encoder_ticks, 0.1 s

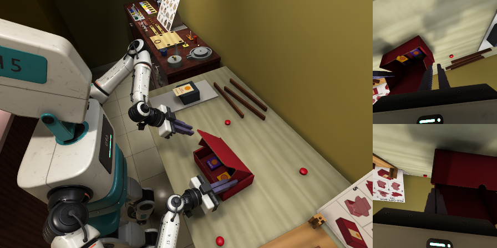R joints 49 54 -78 125 -13 -54 84, 560 -138 108, 92 26 -29, -27 96 2, 2. L joints 115 26 -102 132 68 -92 104, 444 95 195, 66 10 -74, 0 99 13, 16. Torso joints 367. Base. Camera 382 -484 874, 6 67 -74, 97 -21 -11
2608,2660,1162,3470,1895,1429,2999,2,3356,2343,888,3549,2818,1005,3227,16,367,0,0,2048

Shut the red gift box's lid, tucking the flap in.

2612,2659,1155,3470,1889,1426,3005,4,3369,2386,932,3526,2886,1023,3062,16,367,0,0,2048
